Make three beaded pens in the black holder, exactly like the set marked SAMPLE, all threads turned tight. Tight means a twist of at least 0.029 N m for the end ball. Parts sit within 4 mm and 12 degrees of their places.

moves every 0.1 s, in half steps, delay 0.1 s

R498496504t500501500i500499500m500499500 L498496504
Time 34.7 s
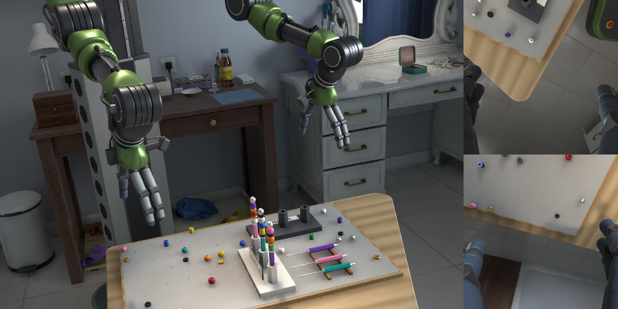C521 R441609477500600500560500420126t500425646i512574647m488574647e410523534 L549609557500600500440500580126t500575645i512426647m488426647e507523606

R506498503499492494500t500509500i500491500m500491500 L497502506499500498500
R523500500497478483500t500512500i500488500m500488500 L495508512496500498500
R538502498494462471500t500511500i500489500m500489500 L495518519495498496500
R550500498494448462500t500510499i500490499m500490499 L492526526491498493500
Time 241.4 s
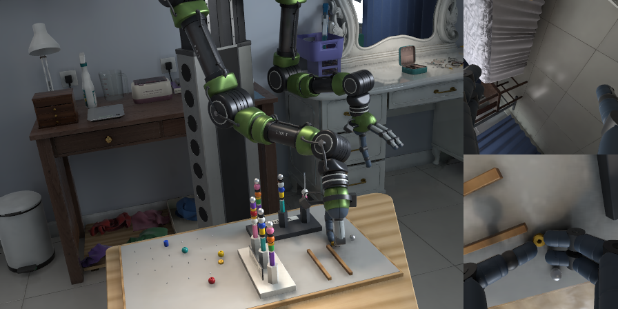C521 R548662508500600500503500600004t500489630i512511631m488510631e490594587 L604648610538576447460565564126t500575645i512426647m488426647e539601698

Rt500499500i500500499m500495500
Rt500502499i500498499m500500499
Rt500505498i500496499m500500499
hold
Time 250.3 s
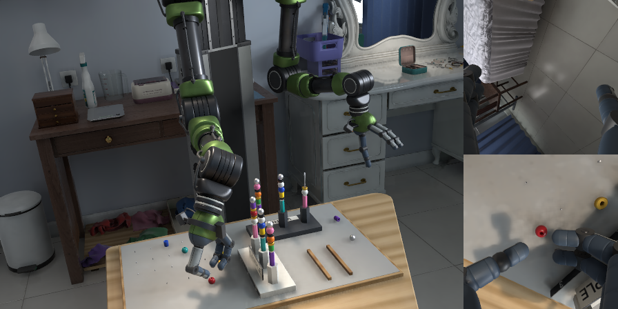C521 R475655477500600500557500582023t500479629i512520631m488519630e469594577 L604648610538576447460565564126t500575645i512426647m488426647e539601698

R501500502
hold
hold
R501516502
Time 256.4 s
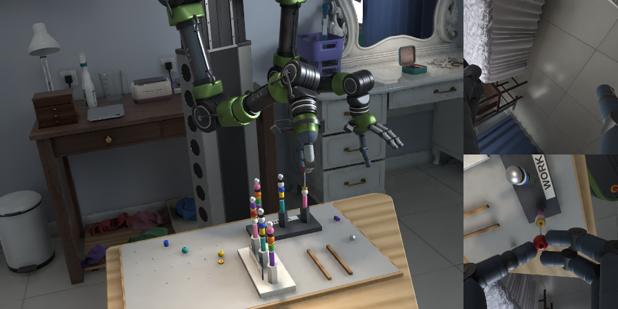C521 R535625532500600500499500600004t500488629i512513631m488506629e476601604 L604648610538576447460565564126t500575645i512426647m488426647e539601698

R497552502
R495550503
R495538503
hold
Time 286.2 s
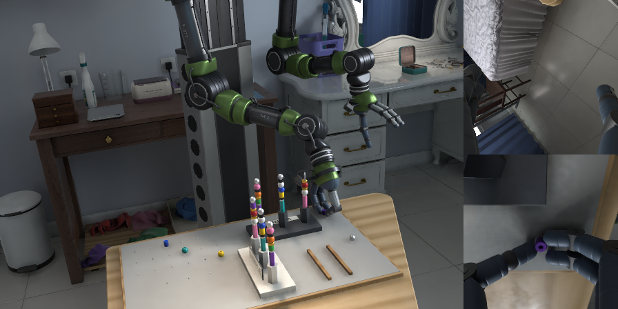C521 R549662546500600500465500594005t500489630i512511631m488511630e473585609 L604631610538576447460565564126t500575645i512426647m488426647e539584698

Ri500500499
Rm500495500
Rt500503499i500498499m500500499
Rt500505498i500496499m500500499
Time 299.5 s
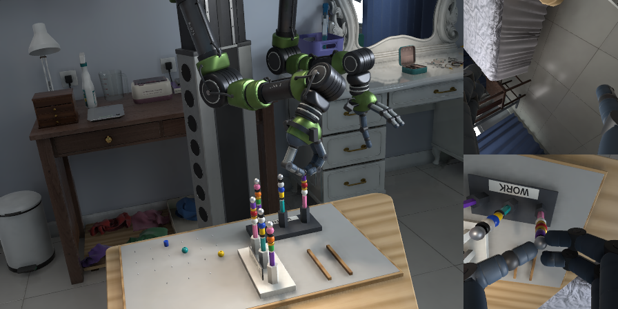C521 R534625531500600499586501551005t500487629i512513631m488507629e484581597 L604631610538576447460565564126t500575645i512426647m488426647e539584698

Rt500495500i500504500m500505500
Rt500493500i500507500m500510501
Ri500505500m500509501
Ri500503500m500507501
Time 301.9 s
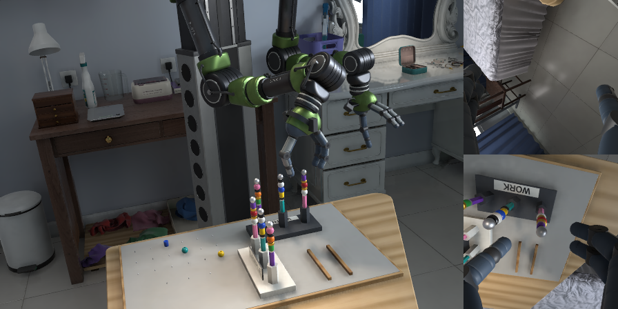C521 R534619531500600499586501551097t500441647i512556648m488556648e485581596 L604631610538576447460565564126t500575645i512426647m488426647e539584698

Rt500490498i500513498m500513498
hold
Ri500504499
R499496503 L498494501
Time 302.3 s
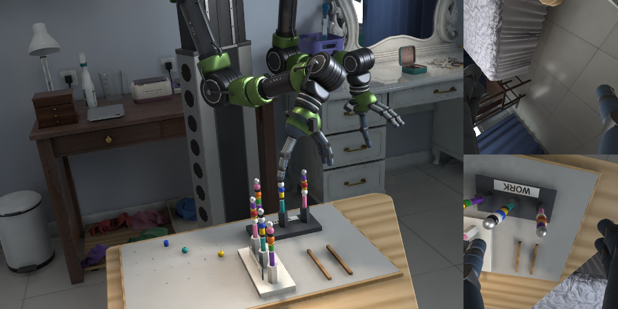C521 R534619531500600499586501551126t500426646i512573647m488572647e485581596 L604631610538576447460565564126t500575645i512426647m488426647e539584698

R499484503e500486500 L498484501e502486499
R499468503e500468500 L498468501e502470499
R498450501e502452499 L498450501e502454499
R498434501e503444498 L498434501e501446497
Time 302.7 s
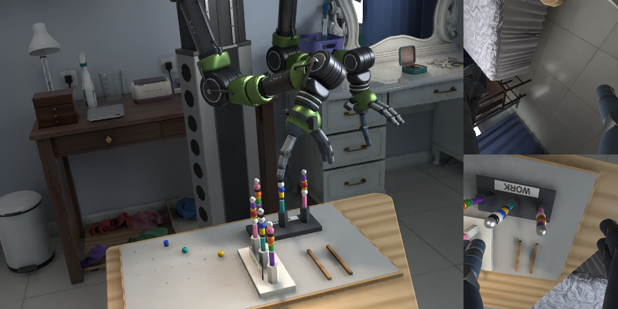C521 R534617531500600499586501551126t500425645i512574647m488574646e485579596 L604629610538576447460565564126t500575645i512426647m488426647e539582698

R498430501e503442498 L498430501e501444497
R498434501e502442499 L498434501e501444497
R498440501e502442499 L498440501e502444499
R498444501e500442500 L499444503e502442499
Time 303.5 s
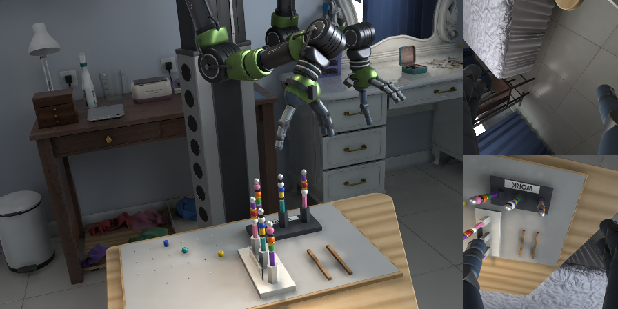C521 R534598531500600499586501551126t500425645i512574647m488574646e485560596 L604609610538576447460565564126t500575645i512426647m488426647e539563698

R498460501e498448501 L498460501e500448500
hold
hold
hold
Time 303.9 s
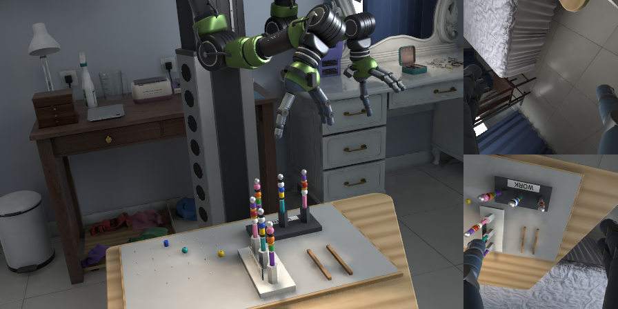C521 R534592531500600499586501551126t500425645i512574647m488574646e485553596 L604604610538576447460565564126t500575645i512426647m488426647e539556698

hold
hold
B493500500
B479500500
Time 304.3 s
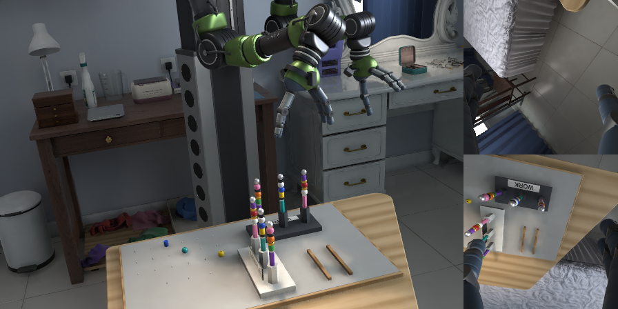C521 R534592531500600499586501551126t500425645i512574647m488574646e485553596 L604603610538576447460565564126t500575645i512426647m488426647e539556698

B462500500
B452500500
B449500500
B455500500
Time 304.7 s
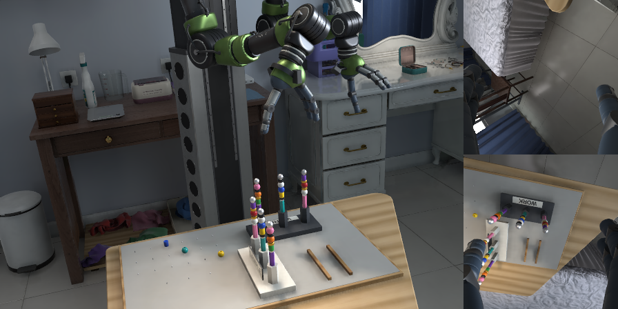C521 R522591547500600499586501551126t500425645i512574647m488574646e473553612 L592603626538575447460566564126t500575645i512426647m488426647e527556714

R502502496 B468500500
hold
hold
hold
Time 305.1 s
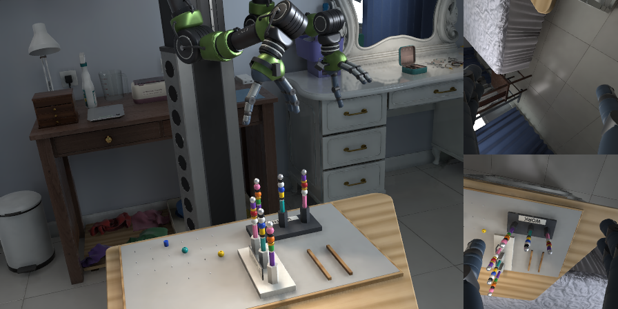C521 R517591554500600499586501551126t500425645i512574647m488574646e470553617 L587603633539575446460566564126t500575645i512426647m488426647e523557719

hold
hold
hold
hold
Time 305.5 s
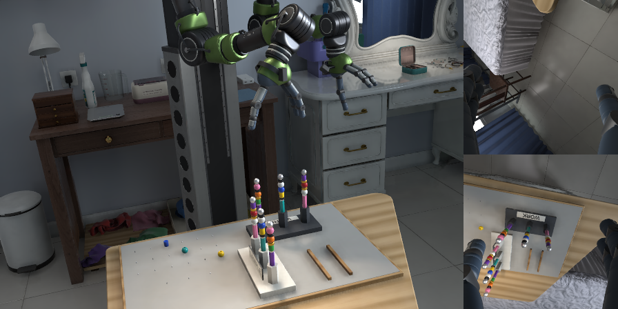C521 R518592552500600499586501551126t500425645i512574647m488574646e469553618 L588603631538576447460565564126t500575645i512426647m488426647e523556720

hold
hold
hold
hold
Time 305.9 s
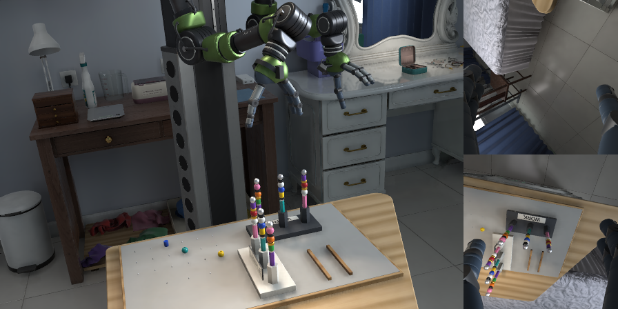C521 R518592553500600499586501551126t500425645i512574647m488574646e469553618 L588603632538575447460566564126t500575645i512426647m488426647e523556719

hold
hold
hold
R505508492502486499500t500504500i500496500m500495500
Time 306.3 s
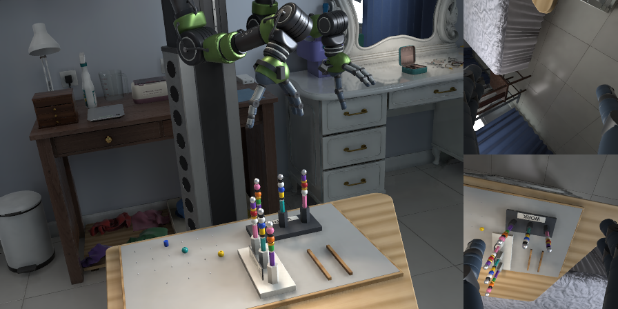C521 R518591553500600499586501551126t500425645i512574647m488574646e469553618 L588603632538576447460565564126t500575645i512426647m488426647e523556720

R514518480504472500500t500512500i500488500m500488500
R522530471508452498500t500512500m500488500
R524534465510438497500t500511500i500490500m500489500
R525538464511426496500t500511500i500490500m500489500
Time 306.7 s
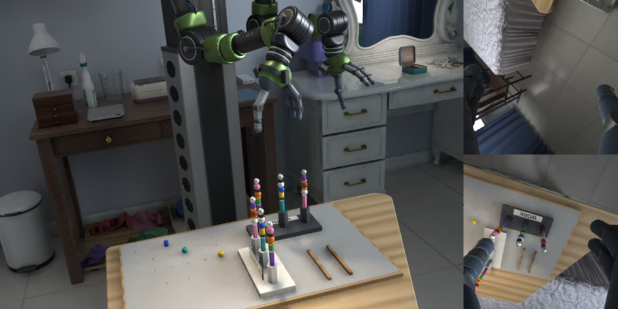C521 R521595549500600503574498567106t500438646i512562647m488561647e470553616 L588603631538576447460565564126t500575645i512426647m488426647e523556719

R525536464511420496500t500511500i500489500m500488500
R525536464511418496500t500511500i500490500m500489500
R525536464511416496500t500511500i500490500m500489500
R529542459511416496500t500511500i500489500m500488500
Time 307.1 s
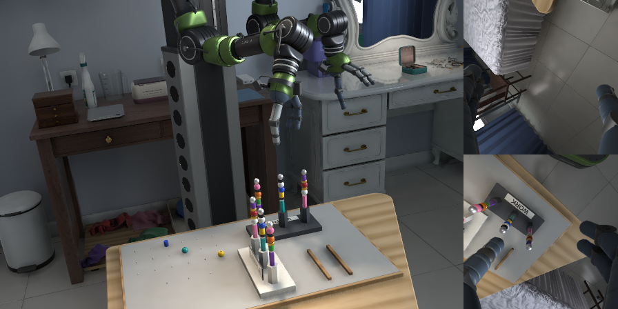C521 R524600544500600509545492589083t500449646i512551647m488549647e470552615 L588603632538576447460565564126t500575645i512426647m488426647e523556719

R534546455513416495500t500511500i500489500m500488500
R535550454513416495500t500511500i500489500m500488500
R535548454513418495500t500512500i500488500m500488500
R529544459510420494500t500512500i500488500m500488500
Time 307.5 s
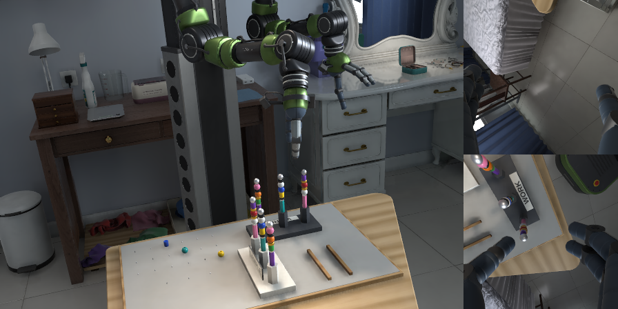C521 R530609537495598517496483598053t500465646i512536647m488533647e473549608 L588603631538576447460565564126t500575645i512426647m488426647e523556719

R523536468510424494500t500513500i500487500m500488500
R516528479509436495500t500508500i500487500m500494500
R509522488507452496500t500506500i500494500m500494500
R504514495502470496500t500502499i500498499m500498499
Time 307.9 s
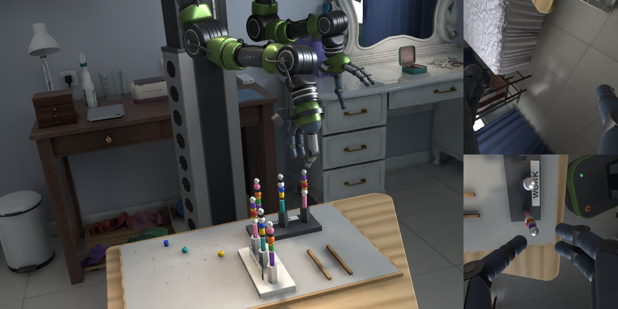C521 R533614532491598520464478591030t500476646i512523647m488523647e476547603 L588603631538576447460565564126t500575645i512426647m488426647e523556719

Rt500508497i500495498m500493498
Rt500501500i500499500m500499500
Rt500505499i500495499m500496499
R498498501500500500500t500509497i500492498m500493498
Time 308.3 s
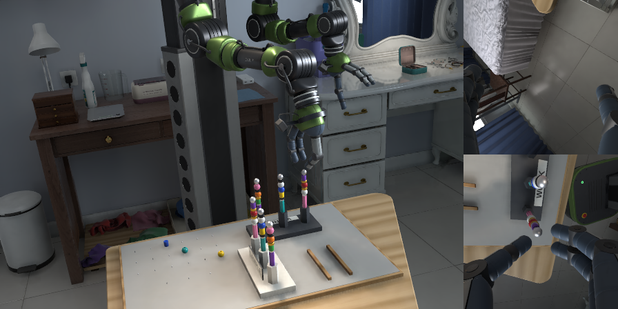C521 R533615532490598519455478586022t500480645i512520646m488519646e476546602 L588603632538576447460565564126t500575645i512426647m488426647e523556719

Rt500498501i500500501m500501501
Ri500503501
hold
Ri500502500
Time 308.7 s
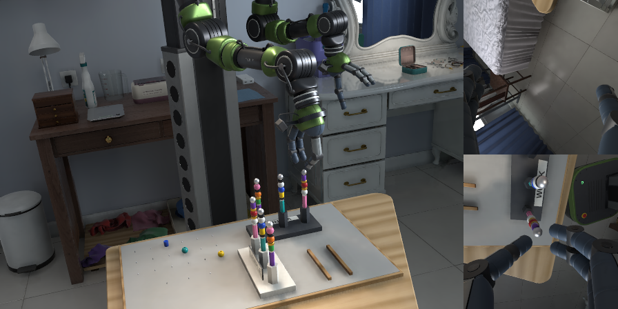C521 R533615532490598520455478586023t500479645i512519647m488519647e476546602 L588603631538576447460565564126t500575645i512426647m488426647e523556719

Rm500501500
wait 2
R500516500
R500532500
R500540500
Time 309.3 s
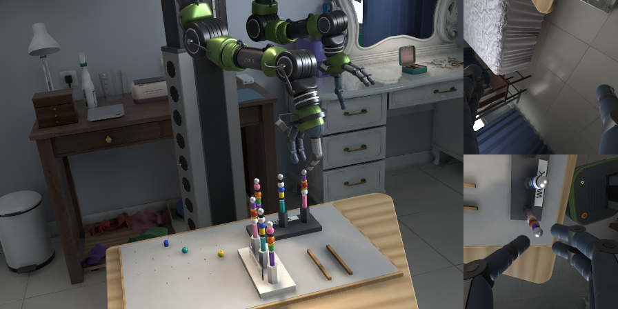C521 R533617532490597520455478586024t500479646i512520646m488520647e476546602 L588603632538576447460565564126t500575645i512426647m488426647e523556719

R498536501
R498524501500500500500
hold
hold
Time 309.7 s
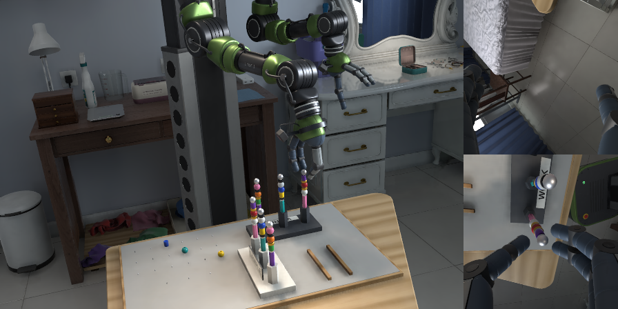C521 R534622532490597520455478586024t500479646i512520646m488520647e477545601 L588603631538576447460565564126t500575645i512426647m488426647e523556719

hold
hold
Rt500505500i500496500m500495500
Rt500506500i500495500
Rm500495500
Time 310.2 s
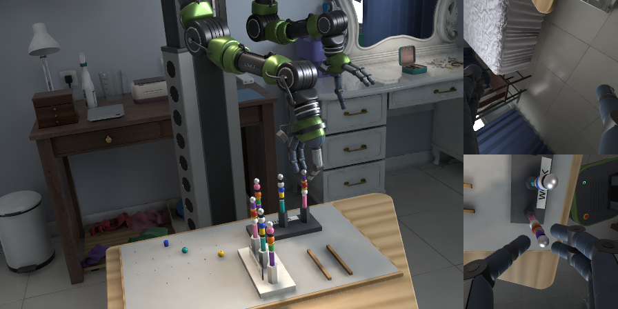C521 R533622532490597520455478586018t500482646i512517646m488517647e477545601 L588603632538576447460565564126t500575645i512426647m488426647e523556719

Rt500506500i500495500m500494500
Rt500506500i500495500m500494500
Rt500506500i500495500m500494500
Rt500506500i500495500m500494500
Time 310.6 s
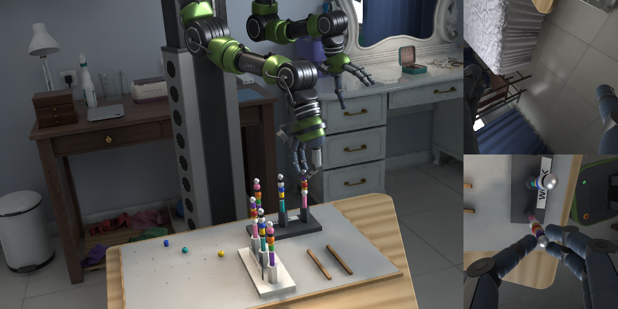C521 R533622532490597520455478586006t500489646i512512647m488511647e477545601 L588603631538576447460565564126t500575645i512426647m488426647e523556719

Rt500501500i500495500m500494500
Rt500502499i500499499m500498499
Rt500506497i500497498m500496498
Rt500508496i500497498
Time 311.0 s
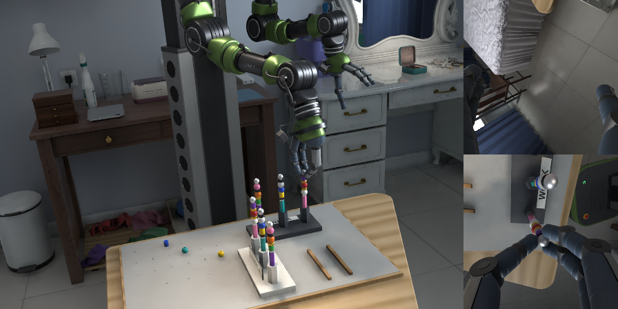C521 R533622532490597520455478586003t500490646i512511647m488509647e477545601 L588603632538576447460565564126t500575645i512426647m488426647e523556719

Rt500507497i500496499m500496498
R498498501500504500500m500495498
R497498502500530500500
R494498501500562500500
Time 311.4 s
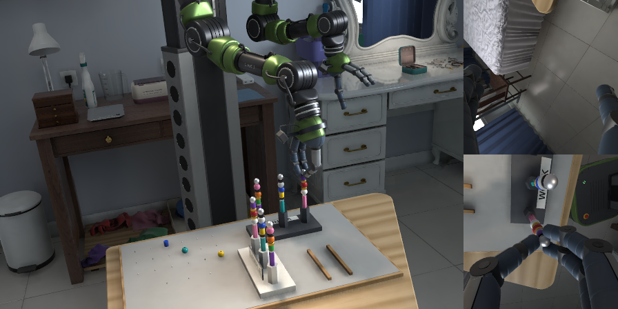C521 R533622532490597520458478588002t500491645i512511647m488509647e477545601 L588603631538576447460565564126t500575645i512426647m488426647e523556719

R492498502500600500500
R492498502500626500500
R492498502500644500500
R492498502498652501500
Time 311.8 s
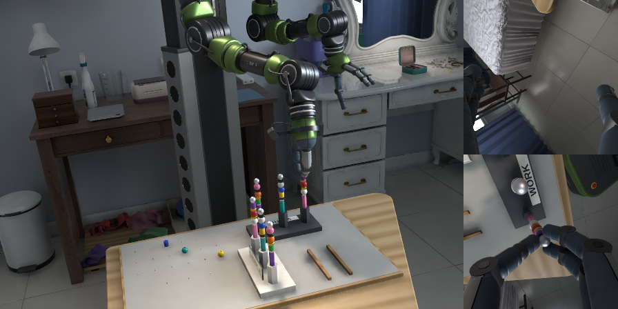C521 R533622532501597523504477597002t500491645i512511647m488509647e478545601 L588603631538576447460565564126t500575645i512426647m488426647e523556719

R492496502498654501500
R492498502499656503500
R493498504499656503500
R494498506499656503500
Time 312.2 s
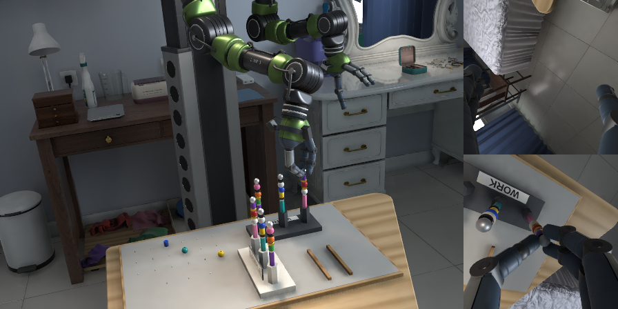C521 R532622533519597514580477556002t500491645i512511647m488509647e480542598 L588603632538576447460565564126t500575645i512426647m488426647e523556719

R495496508499656503500
R495498508501654502500
R497498506501654502500
R499498505501654502500
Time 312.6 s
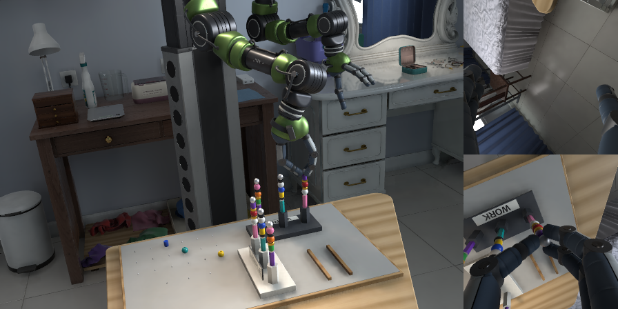C521 R532622533523597495595477479002t500491645i512511647m488509647e482540596 L588603632538576447460565564126t500575645i512426647m488426647e523556719

R500498507501656502500
R501496506501656502500
R501496506503656501500
R503498505502656499500
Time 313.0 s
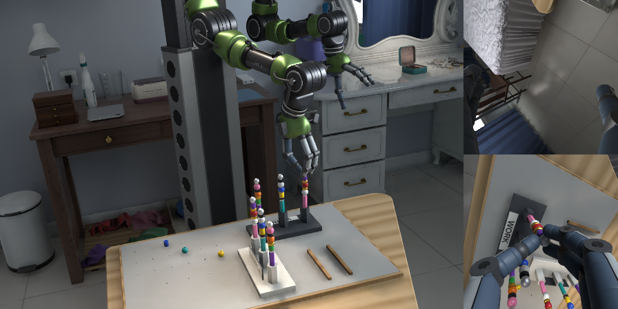C521 R533622533511597480549477416002t500491645i512511647m488509647e482539594 L588603631538576447460565564126t500575645i512426647m488426647e523556719

R503498505502656499500
R503498505502656499500
R504498502502656499500
R504498502502656499500
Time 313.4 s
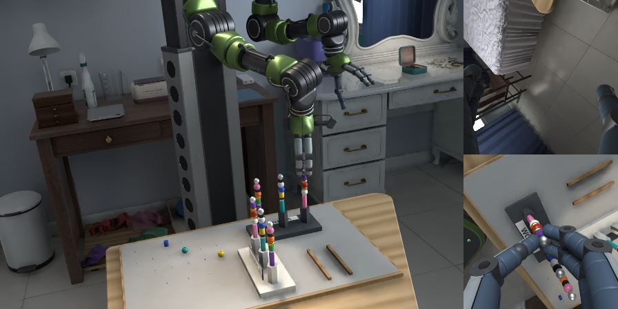C521 R533622533493597478472477407002t500491645i512511647m488509647e480540595 L588603632538576447460565564126t500575645i512426647m488426647e523556720

R504498500502656499500
R503498498502656499500
R503498498501654497500
R501498497499654498500
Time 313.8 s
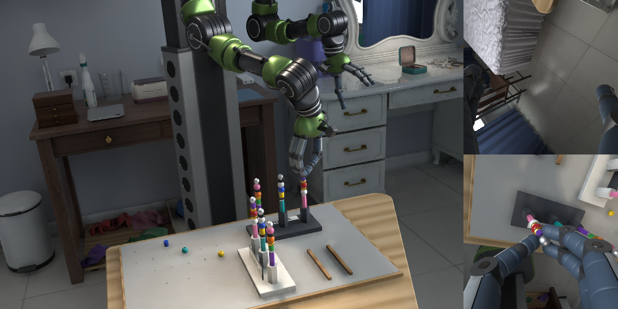C521 R533622533478597491412476458002t500491645i512511647m488509647e478542597 L588603632538576447460565564126t500575645i512426647m488426647e523556719

R501498497499654498500
R501498497499652498500
R501498497498640497500
R501498497498620497500
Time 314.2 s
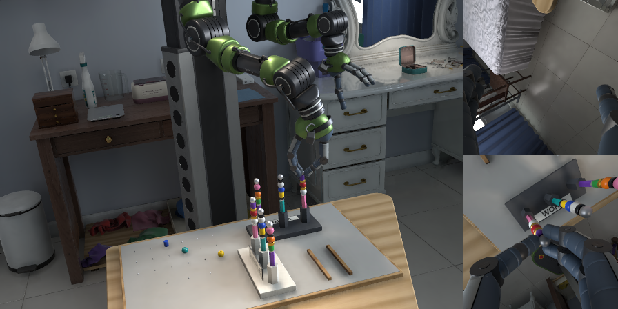C521 R533622532478597509409476534002t500491645i512511647m488509647e477544599 L588603631538576447460565564126t500575645i512426647m488426647e523556719

R501498497498582497500
R502498499499546498500
hold
hold
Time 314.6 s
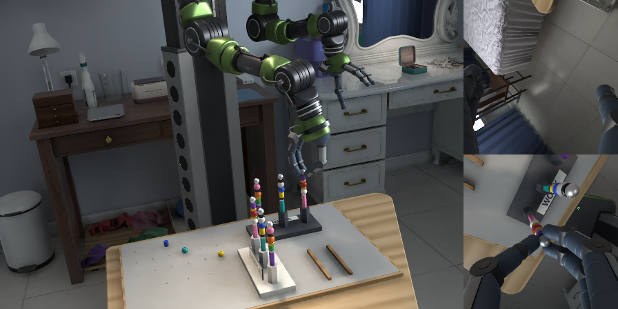C521 R534622532483597515426478564002t500491645i512511647m488509647e476545600 L588603631538576447460565564126t500575645i512426647m488426647e523556719

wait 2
Ri500496498
R497498502t500502499i500498499m500499499
Rt500495500i500503499m500504499
Rt500491501i500506500m500508500
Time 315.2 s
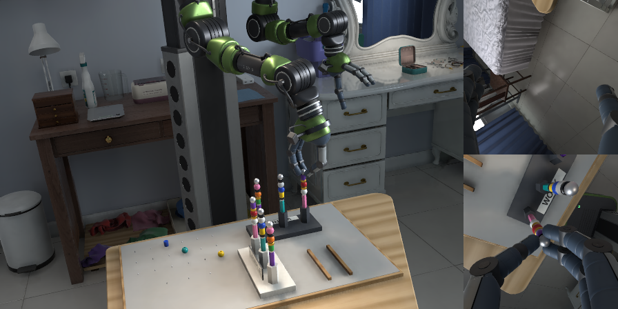C521 R534622532483597515427477564002t500490645i512511647m488509647e476545600 L588603631538576447460565564126t500575645i512426647m488426647e523556719

Rt500491500i500507500m500508500
hold
Rt500498500i500502500
Rm500501500
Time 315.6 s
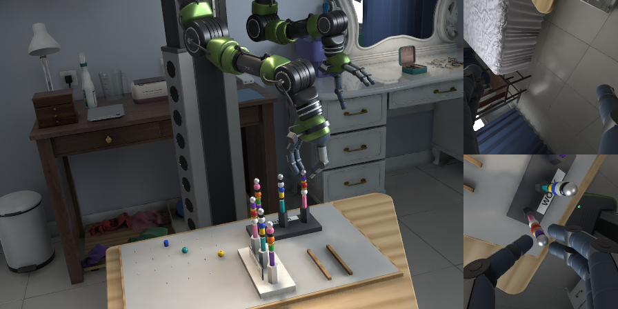C521 R533622532483597515427477564019t500481645i512518647m488518647e476545600 L588603632538576447460565564126t500575645i512426647m488426647e523556719

R499498503500496500500
R499498503500470500500
R500500504500438500500
R500500504498400501500
R501500506500374500500
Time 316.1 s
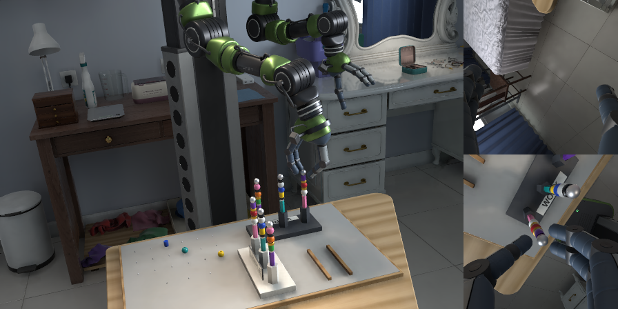C521 R533622532480597512416477550019t500482646i512518647m488518647e476545600 L588603632538576447460565564126t500575645i512426647m488426647e523556719

R501498506499356498500
R501496506501350497500
R500498507501346497500
R498498508501344497500
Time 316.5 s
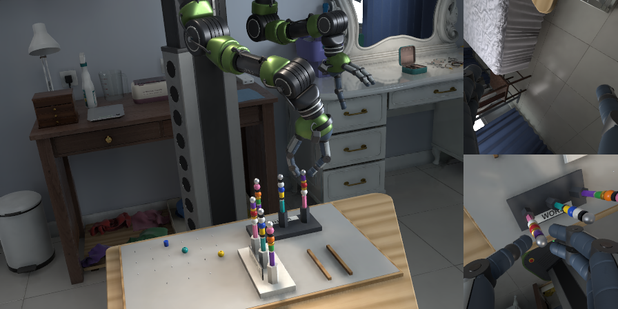C521 R533622533477597495405476481019t500482646i512518647m488518647e477543598 L588603631538576447460565564126t500575645i512426647m488426647e523556719

R498498508501344497500
R495498508502344499500
R494498506502344499500
R494498506503344501500
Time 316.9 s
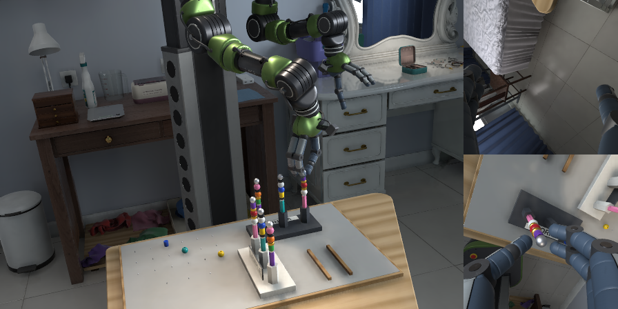C521 R533622533488597480450476417019t500482646i512518647m488518647e479541595 L588603631538576447460565564126t500575645i512426647m488426647e523556719

R493498504503346501500
R493498504503346501500
R492498502503346501500
R493498500501344502500
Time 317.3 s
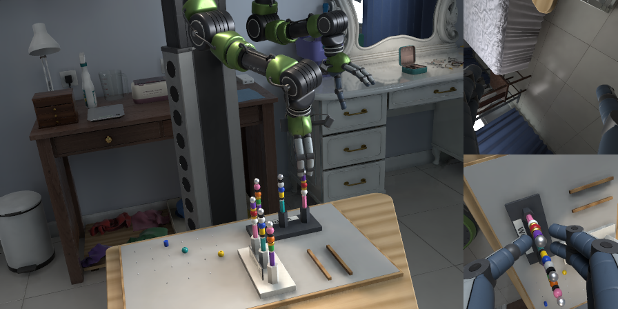C521 R532622533507597478527477407019t500482646i512518647m488518647e481539594 L588603631538576447460565564126t500575645i512426647m488426647e523556719

R495496499501344502500
R495498499501344502500
R495498499501344502500
R496498498499344503500
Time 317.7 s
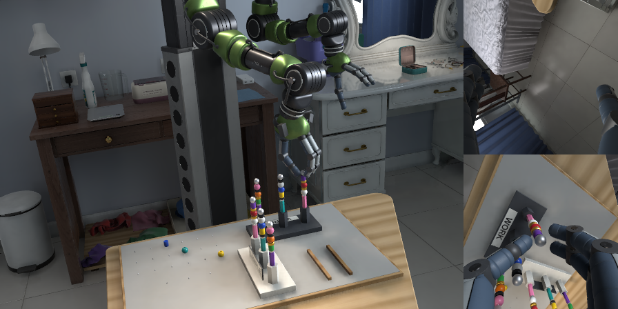C521 R532622533521597490587477457019t500482646i512518647m488518647e482539594 L588603632538576447460565564126t500575645i512426647m488426647e523556720

R496498498499344503500
R498498497498344501500
R498498497498344501500
R500498496498344501500
